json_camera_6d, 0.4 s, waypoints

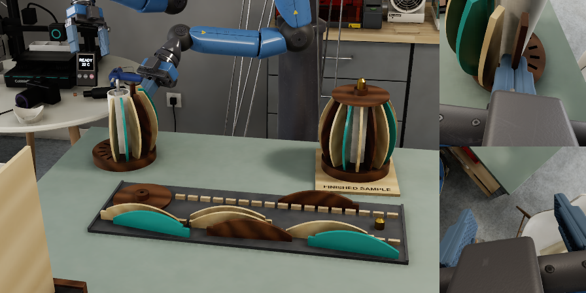R -367 -274 1787, 16 98 -10, -67 4 -74, 94. L -209 -118 1645, -45 81 -38, -83 -23 51, 5. Base. Camera 1593, -2 -90 -43
{"right": {"position": [-0.367, -0.274, 1.787], "rotation": [0.728, -0.187, -0.660, -0.666, 0.036, -0.745], "gripper": 0.094}, "left": {"position": [-0.209, -0.118, 1.645], "rotation": [-0.324, -0.547, -0.772, -0.830, -0.226, 0.509], "gripper": 0.005}, "base": [0.000, 0.000, 0.000]}

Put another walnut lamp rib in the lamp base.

{"right": {"position": [-0.367, -0.274, 1.787], "rotation": [0.728, -0.186, -0.660, -0.666, 0.036, -0.745], "gripper": 0.094}, "left": {"position": [-0.199, -0.114, 1.636], "rotation": [-0.424, -0.583, -0.694, -0.683, -0.297, 0.667], "gripper": 0.000}, "base": [0.000, 0.000, 0.000]}
